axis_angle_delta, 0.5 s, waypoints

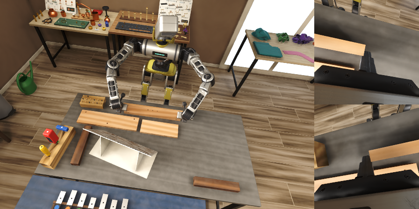R 485 -205 820, -50 -4 -87, -8 100 0, 0. L 452 269 820, -50 -3 -87, -7 100 0, 0. Base. Camera 1261 138 1921, -62 -6 -78, -19 98 8

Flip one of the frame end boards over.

right position: -0.1 0.9 0.2; rotation: 0.11 -0.99 0.02 2.0
left position: 0.0 -1.0 0.2; rotation: 0.13 -0.99 -0.07 2.4
base: 0.0 0.0 0.0
